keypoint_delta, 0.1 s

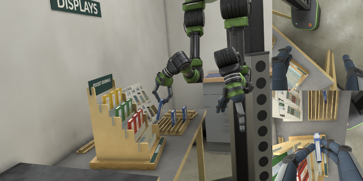R 106 270 1265, -17 96 24, 94 23 -26, 9, tips 0 -13 145, 12 13 146, -12 13 147. L 336 298 925, -5 97 26, 19 26 -95, 126, tips 0 75 145, 12 -74 147, -12 -74 147. Base. Camera 504, -2 16 99, 99 11 0

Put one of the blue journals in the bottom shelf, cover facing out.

R483521443506502495489497500t500509497i500492497m500492497 L500500500 B500500500
